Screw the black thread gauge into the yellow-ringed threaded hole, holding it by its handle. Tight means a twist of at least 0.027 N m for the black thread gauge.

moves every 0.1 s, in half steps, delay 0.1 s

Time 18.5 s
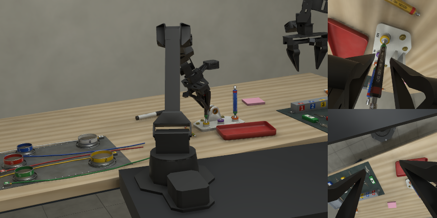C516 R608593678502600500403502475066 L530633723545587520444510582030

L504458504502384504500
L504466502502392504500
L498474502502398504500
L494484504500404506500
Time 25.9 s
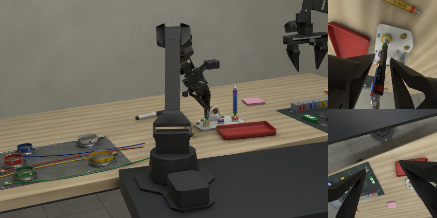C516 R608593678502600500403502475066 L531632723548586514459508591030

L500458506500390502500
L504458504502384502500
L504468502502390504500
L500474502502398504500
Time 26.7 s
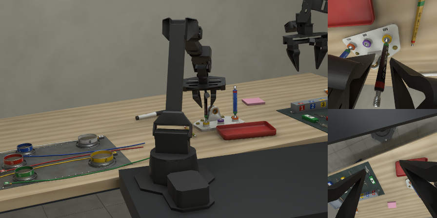C516 R608593678502600500403502475066 L529633722511591540401511502030

L500486506498392508500
L500482504498390508471
L502478504498412506500
L504478506500442506500
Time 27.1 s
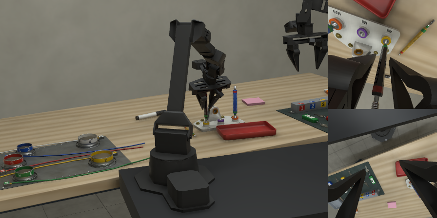C516 R608593678502600500403502475066 L528635721485593534418507444013

hold
L505478510504488502500
hold
L505478510506498498500
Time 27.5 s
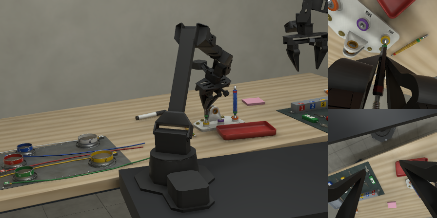C516 R608593678502600500403502475066 L528635721474593526434503425012

hold
L503476510508506499500
L501466512512540497500
L501454514516580495500
L501452514519608491500
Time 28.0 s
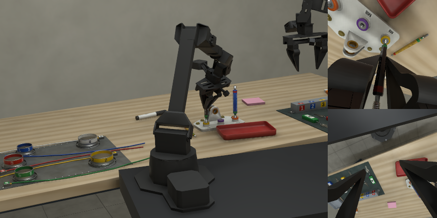C516 R608593678502600500403502475066 L528635721477593529427503432012

L505450516521614491500
L505448516521608491500
L507450516521600491500
L509458517519594491500
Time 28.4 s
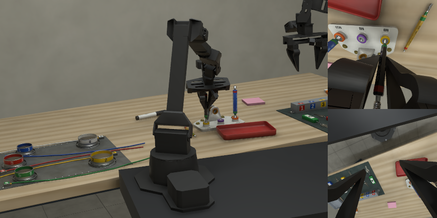C516 R608593678502600500403502475066 L528634722499592539402506483012

L509466517517592491500
L511468517515596489500
L511466517515604489500
L511466515515614491500
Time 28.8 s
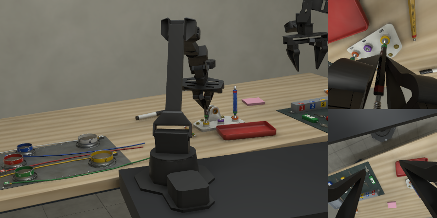C516 R608593678502600500403502475066 L530633722523590537408508539012

L509466513515614491500
L505468510513590491500
L503470510510560493518
L501472512508530495500
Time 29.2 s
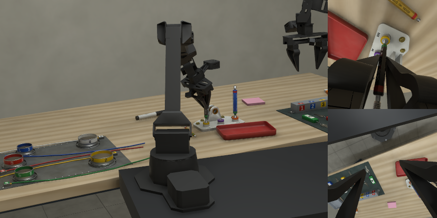C516 R608593678502600500403502475066 L531632722544588519449507586012

hold
hold
L499476512506494498500
L499472512504458498500
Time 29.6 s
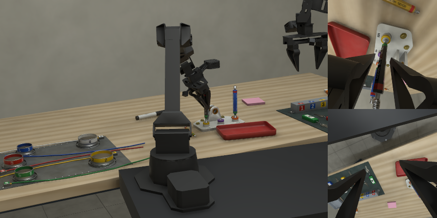C516 R608593678502600500403502475066 L531631722548587513461507592030

L498466508502416500500
L498462504500390502500
L504458502502384502500
L504466502502392502500
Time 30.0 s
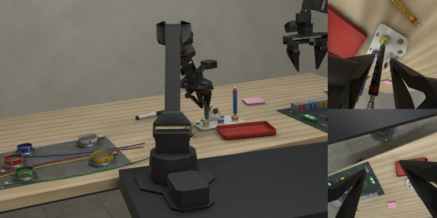C516 R608593678502600500403502475066 L530632723538588529425511565030

L500474504502398504500
L496484506500404506500
L496492506498408508500
L496490504498406508500
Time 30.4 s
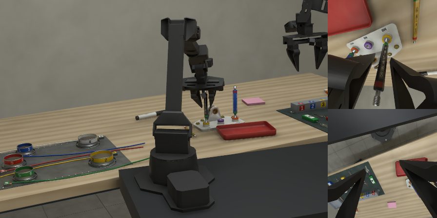C516 R608593678502600500403502475066 L529633722517590540402512516030

L496490504496400508500
L498486506496390508500
L500482506498390508470
L502480506500412506500
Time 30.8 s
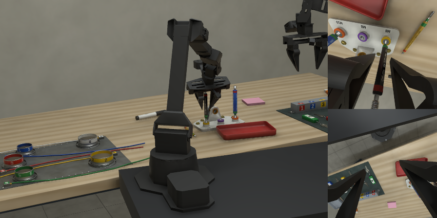C516 R608593678502600500403502475066 L528635721488593535414507450027

L504478506502442506500
hold
L505478508504488500500
hold
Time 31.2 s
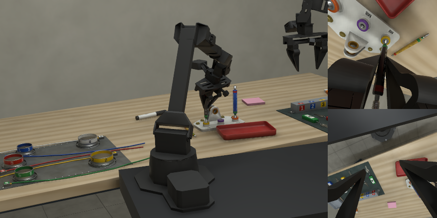C516 R608593678502600500403502475066 L528635721474593527434503425011

hold
L503466512510540497500
L501456514514580495500
L501452514518610493500
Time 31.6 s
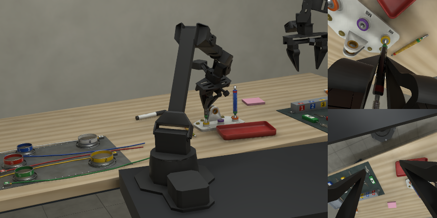C516 R608593678502600500403502475066 L528635721477593528427502432011

L503450516523614491500
L505450516523606491500
L507450516521600491500
L509458517517594491500
